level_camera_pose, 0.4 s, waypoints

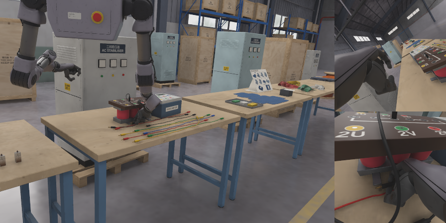R -179 554 1701, -44 88 -19, -21 11 97, 8, tips 16 28 108, 22 57 110, 5 43 74, -11 40 66, -27 38 60. L -560 268 1693, 39 80 46, -45 60 -65, 10, tips 16 -29 109, 22 -64 110, 5 -44 74, -11 -40 66, -27 -38 60. Base. Camera 552, 2 26 97, 100 -7 0
R455638675456588481479511597008t500500500i500500500m500500500r500500500l500500500 L360567673539580546455560435010t500500500i500500500m500500500r500500500l500500500 B500500500

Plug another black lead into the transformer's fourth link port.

R455639675455587480479511597000t500509498i500491495m500500498r500500498l500500498 Li500501500m500500501l500500499
